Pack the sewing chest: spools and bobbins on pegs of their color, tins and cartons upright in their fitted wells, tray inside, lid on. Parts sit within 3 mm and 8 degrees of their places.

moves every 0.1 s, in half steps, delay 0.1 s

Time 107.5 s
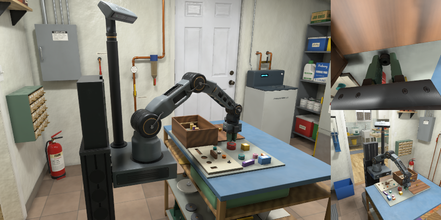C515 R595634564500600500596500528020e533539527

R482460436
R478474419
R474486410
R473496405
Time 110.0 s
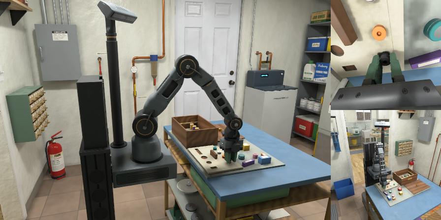C515 R577635499500600500596500528020e522520496

hold
hold
hold
R500500500500500500512
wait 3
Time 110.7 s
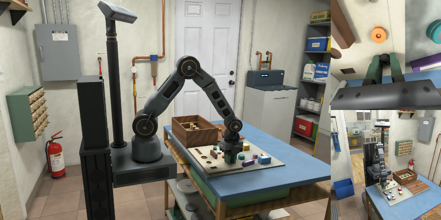C515 R577637499500600500596500528020e523521497

hold
hold
R500496500
R500480500
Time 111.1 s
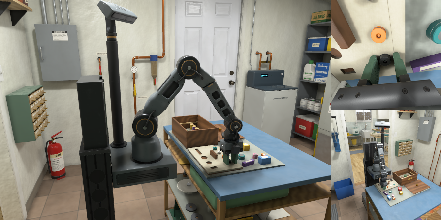C515 R577636499500600500596500528032e523520497

R503466507500500500534
R509466533
R517476559
R523488584
